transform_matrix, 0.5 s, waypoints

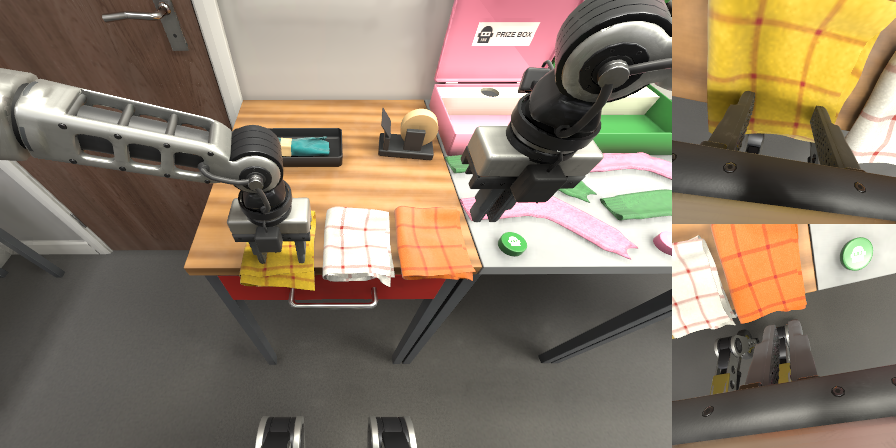R 370 -198 953, 9 0 -100, 1 -100 0, 11. L 387 93 816, 0 0 -100, 1 -100 0, 56. Base. Head 0 52. Camera 115 0 1251, 62 0 -79, 0 -100 0
right matrix: 0.996 0.010 0.092 0.370 0.010 -1.000 0.001 -0.198 0.092 0.000 -0.996 0.953; gripper: 0.011
left matrix: 1.000 0.011 0.001 0.387 0.011 -1.000 -0.004 0.093 0.001 0.004 -1.000 0.816; gripper: 0.056
base: 0.000 0.000 0.000
head: 0.000 0.908

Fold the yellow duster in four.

left matrix: 1.000 0.002 -0.006 0.381 0.002 -1.000 0.005 0.094 -0.006 -0.005 -1.000 0.814
